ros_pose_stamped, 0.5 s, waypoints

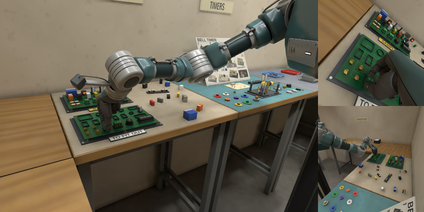R 614 44 880, 4 0 -100, 61 -79 2, 3, tips 15 34 123, 16 60 125, 7 45 63, -10 43 56, -22 42 51. Base. Camera 398 572 1178, 9 -92 -38, -99 -12 5
pose: {position: {x: 0.6140, y: 0.0437, z: 0.8797}, orientation: {x: 0.946, y: 0.325, z: 0.018, w: 0.004}}
gripper: {position: 0.0032}
thumb: {thumb_x: 0.0145, thumb_y: 0.0343, thumb_z: 0.1234}
index: {index_x: 0.0159, index_y: 0.0596, index_z: 0.1252}
middle: {middle_x: 0.0070, middle_y: 0.0453, middle_z: 0.0629}
ring: {ring_x: -0.0098, ring_y: 0.0426, ring_z: 0.0559}
little: {little_x: -0.0219, little_y: 0.0420, little_z: 0.0507}
base: {forward: 0.0000, left: 0.0000, turn_left: 0.000}

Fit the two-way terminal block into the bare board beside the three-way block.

pose: {position: {x: 0.6221, y: -0.0007, z: 0.9250}, orientation: {x: 0.944, y: 0.328, z: 0.020, w: 0.005}}
gripper: {position: 0.0196}
thumb: {thumb_x: 0.0145, thumb_y: 0.0212, thumb_z: 0.1235}
index: {index_x: 0.0149, index_y: 0.0725, index_z: 0.1251}
middle: {middle_x: 0.0070, middle_y: 0.0443, middle_z: 0.0659}
ring: {ring_x: -0.0098, ring_y: 0.0416, ring_z: 0.0599}
little: {little_x: -0.0219, little_y: 0.0410, little_z: 0.0537}
base: {forward: 0.0001, left: 0.0000, turn_left: 0.000}
